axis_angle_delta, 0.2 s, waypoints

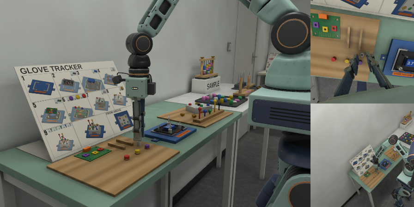R 431 172 874, 1 0 -100, 39 -92 0, 26. Base. Camera -53 812 1147, 54 -82 -22, -83 -55 1

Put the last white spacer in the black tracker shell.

position: 0.0 0.0 -0.4; rotation: 0.45 -0.47 -0.76 0.4
base: 0.0 0.1 0.0
